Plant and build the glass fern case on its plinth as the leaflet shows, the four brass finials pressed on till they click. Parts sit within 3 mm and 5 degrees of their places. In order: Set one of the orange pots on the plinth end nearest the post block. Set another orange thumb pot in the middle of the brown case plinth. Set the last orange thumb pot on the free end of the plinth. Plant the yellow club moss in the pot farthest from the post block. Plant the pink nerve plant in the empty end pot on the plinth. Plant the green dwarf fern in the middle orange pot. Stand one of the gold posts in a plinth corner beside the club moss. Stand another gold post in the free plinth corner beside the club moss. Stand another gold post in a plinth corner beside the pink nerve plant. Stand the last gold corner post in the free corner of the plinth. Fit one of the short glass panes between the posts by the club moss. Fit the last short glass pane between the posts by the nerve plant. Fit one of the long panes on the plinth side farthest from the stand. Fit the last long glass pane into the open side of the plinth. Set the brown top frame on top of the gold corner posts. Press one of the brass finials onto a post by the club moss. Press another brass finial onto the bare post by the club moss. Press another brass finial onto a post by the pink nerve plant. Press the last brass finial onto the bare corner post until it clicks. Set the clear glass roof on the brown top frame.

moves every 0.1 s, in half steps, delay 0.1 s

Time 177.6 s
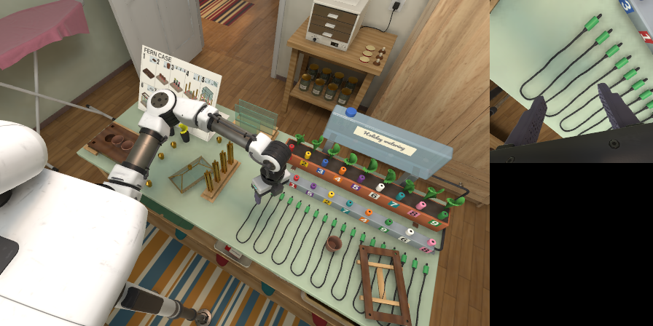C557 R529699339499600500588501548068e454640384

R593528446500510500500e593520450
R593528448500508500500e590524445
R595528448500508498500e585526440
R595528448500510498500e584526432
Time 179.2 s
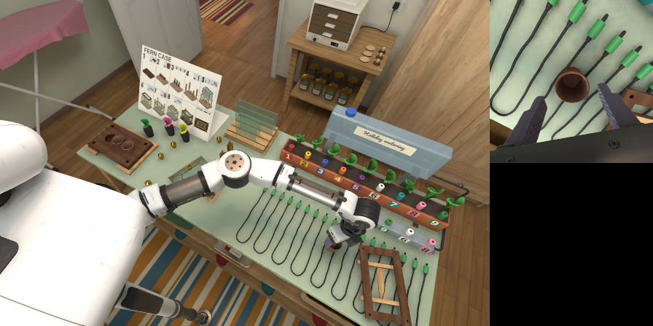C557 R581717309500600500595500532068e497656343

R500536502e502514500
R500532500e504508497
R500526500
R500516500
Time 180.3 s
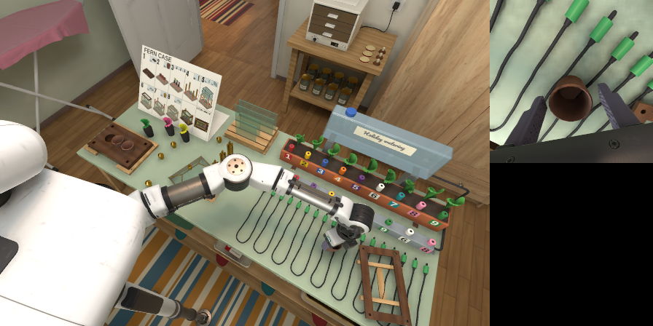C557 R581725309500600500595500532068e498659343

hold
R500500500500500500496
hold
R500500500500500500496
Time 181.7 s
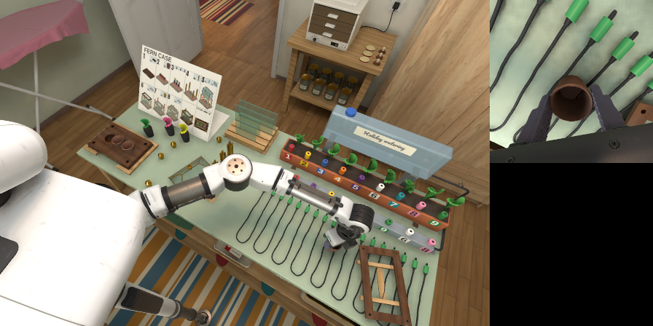C557 R581724309499600500595500532050e498659343

R493436505
R472422517500498500500
R450424528500496500500e463450559
R428440544500494502500e448454577
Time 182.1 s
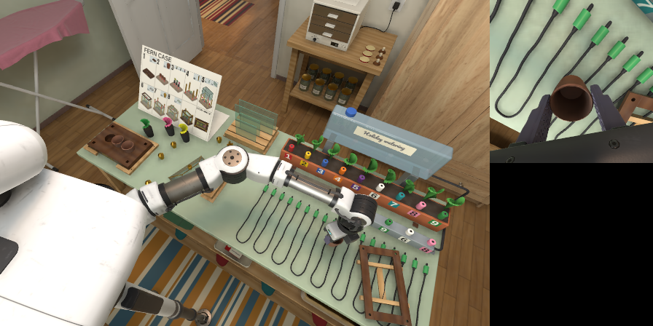C557 R576710312500600500594500533050e493651350

R415456550500492502500e435462586
R409468553498492502500e425468587
R407470554498492502500e424472579
R407470554500492502500e420474572
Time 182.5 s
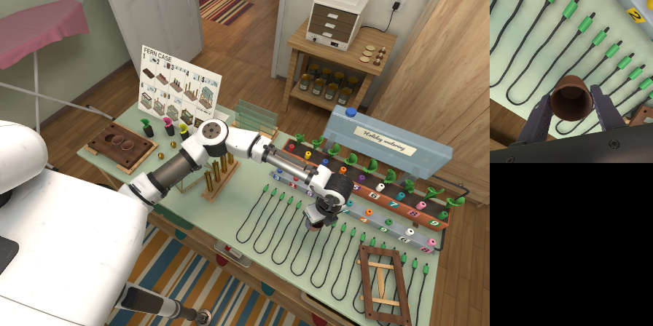C557 R557702323500600500592500538050e478644368

R407470554500490502500e418478566
R407470554500490500500e413476561
R407470554500492500500e408478555
R407472554498492502500e406478548
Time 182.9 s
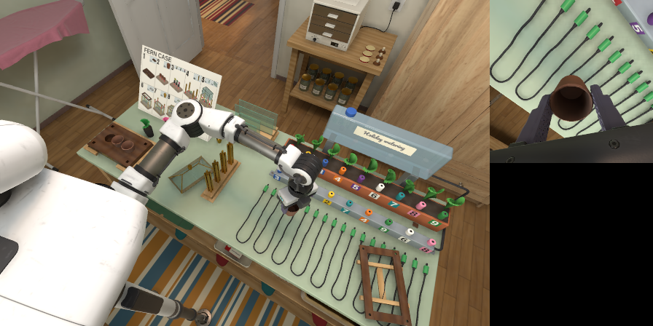C557 R535695336501600500589499545050e460639381

R407470554498492502500e403482542
R407470554500492502500e401482536
R407470552500492502500e398486531
R407470554500492502500e395488525
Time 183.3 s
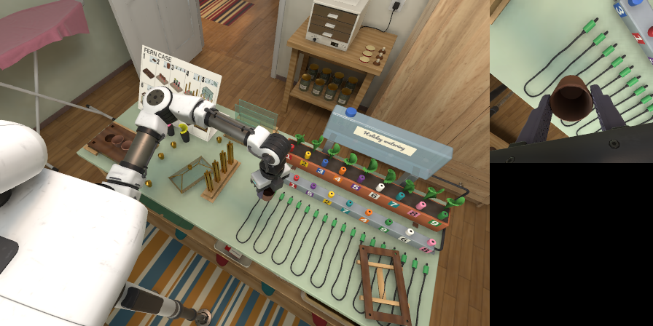C557 R516689347500600500586500550050e438635389

R407470554500492500500e391490518
R407470552500492500500e390494512
R407470552498492502500e391496505
R407470552498492502500e391500500
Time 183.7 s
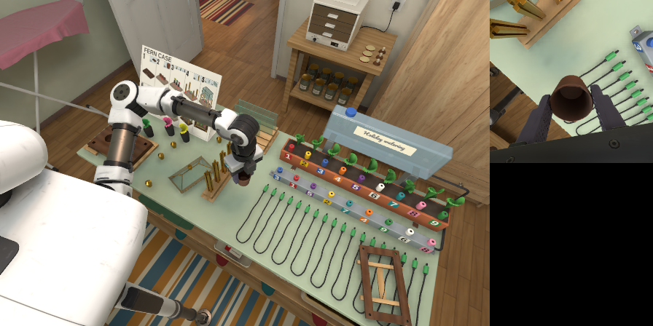C557 R498683357500600500584500555050e415633391

R407470552500492500500e390504494
R405476552500490500500e391512487
R405484554500490502500e394516483
R405496554500492502500e393522477
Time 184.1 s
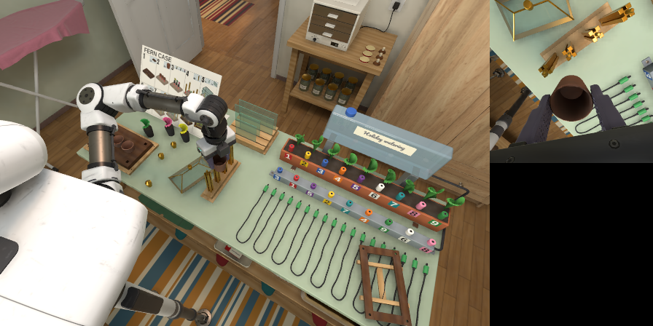C557 R478678368500600500580500560050e392636389

R405506552500492500500e396532472
R403514552500492500500e394516456
R405518554500492502500e398500446
R405518552500492502500e404508443
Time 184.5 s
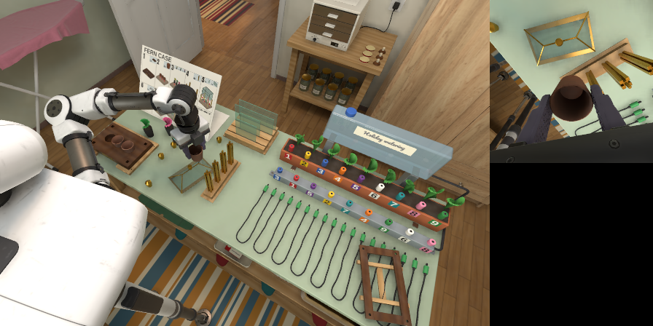C557 R458680379500600500576500565050e369639380

R405518550500492500500e413506437
R405520550500490500500e418498430
R405518552500490502500e429508437
R405518552500492502500e438524443
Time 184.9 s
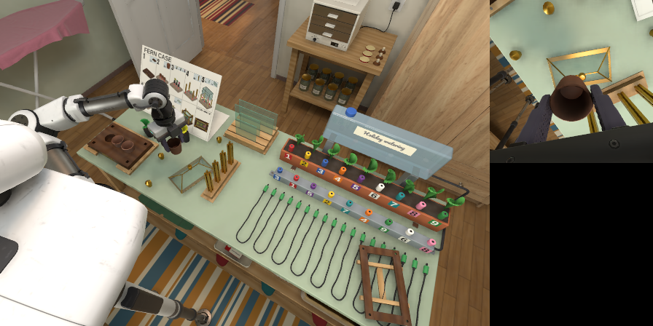C557 R437684389500600500571500570050e351641366

R405520550500492500500e442532445
R403520550500490500500e448526444
R405518550500492500500e460492440
R405518550502492502500e466488443
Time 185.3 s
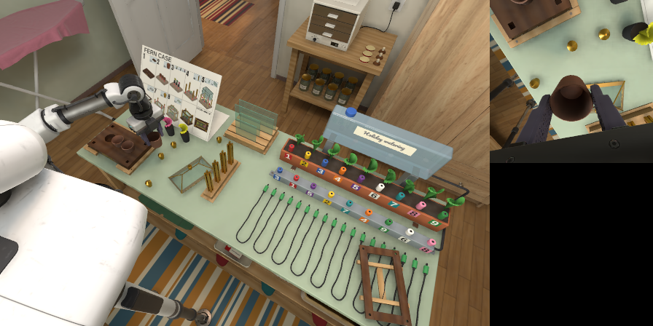C557 R417689400500600499567500574050e341645354

R403518550502492502500e472504454
R405520550500492500500e476520465
R405518550500490500500e481520473
R404518548500490502500e484520476
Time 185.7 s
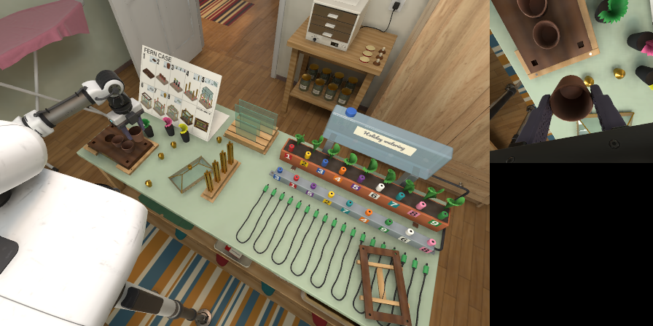C557 R397693411500600499562500578050e335647345

R404518548502492502500e486518478
R402520548502492502500e492512485
R405520550500492500500e495512493
R405520550500492500500e498514500
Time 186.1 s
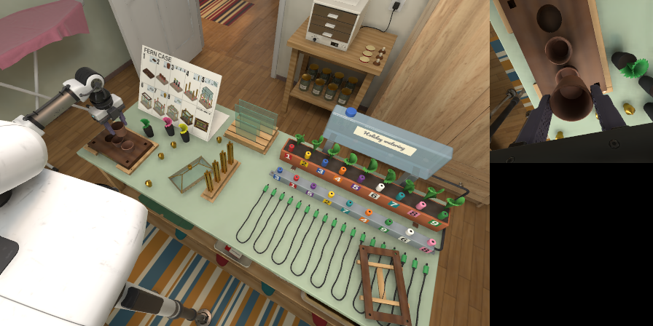C557 R376697421500600499557501582050e333651342

R408526547502492502500e498516500
R419546539502492502500e499524504
R438566530500494500500e499534504
R465572520500496500500e498536502
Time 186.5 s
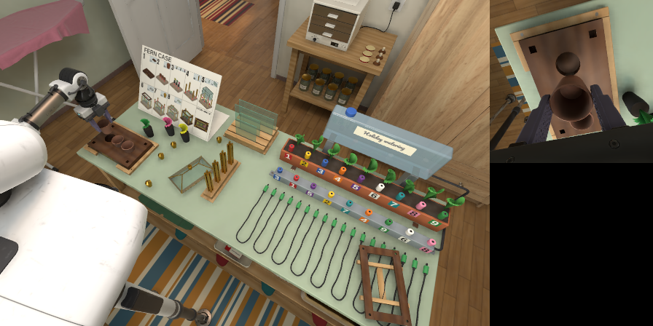C557 R358709430500600499553500585050e333656343

R487562510e500530502
R498536502
hold
hold
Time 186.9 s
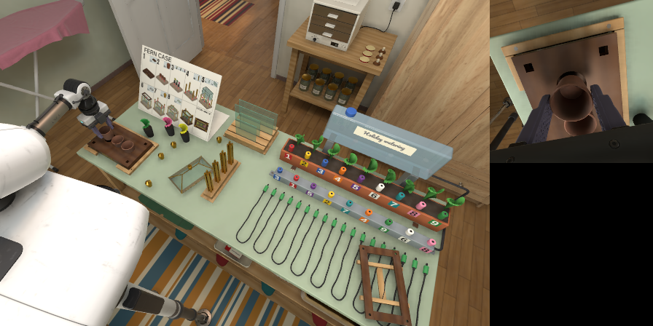C557 R357715430500600500552500585050e333660343

R502500500
hold
hold
hold
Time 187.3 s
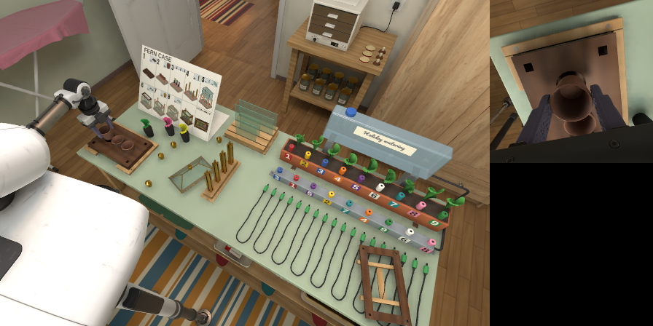C557 R357715430500600500552500585050e333660343

R502500500
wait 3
R500504500
R500510500
R500518500
R500526500
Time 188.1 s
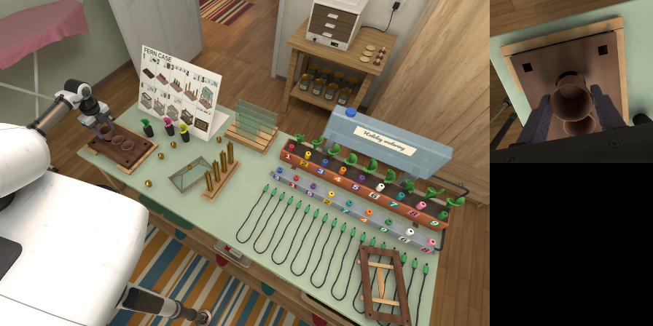C557 R357717430500600500552500585050e333662343

R500530500
R500528498
R500518498
hold
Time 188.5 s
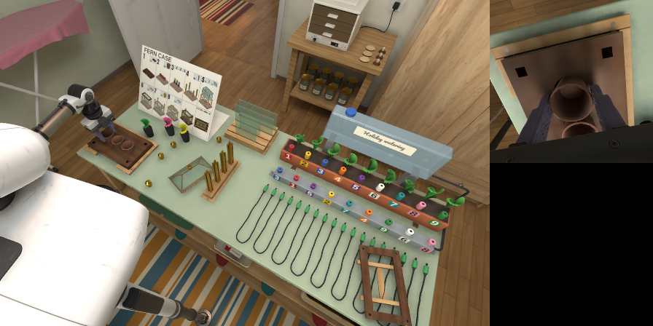C557 R357723430500600500552500585050e333665343

hold
R500502500500500500514
hold
hold
hold
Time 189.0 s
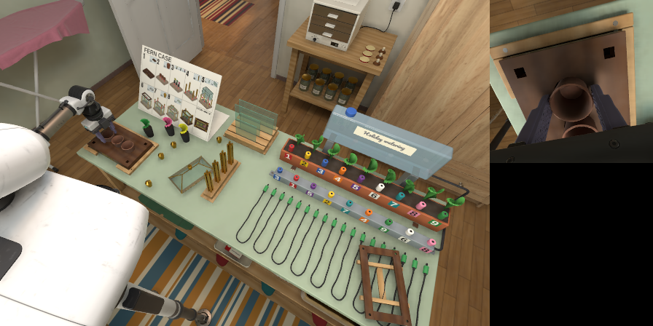C557 R357723430500600500552500585064e333665343

hold
hold
R504484501
R512454502e503474506
R533434501e506462509
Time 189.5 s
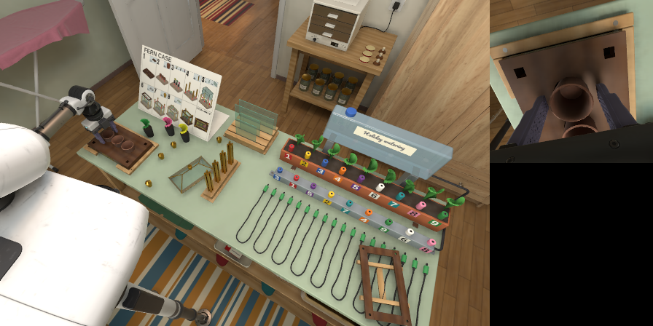C557 R358721430500600500552500585064e333663343

R559428501e511460518
R577436502e517464528
R588442504e522466535
R596454503e524474539
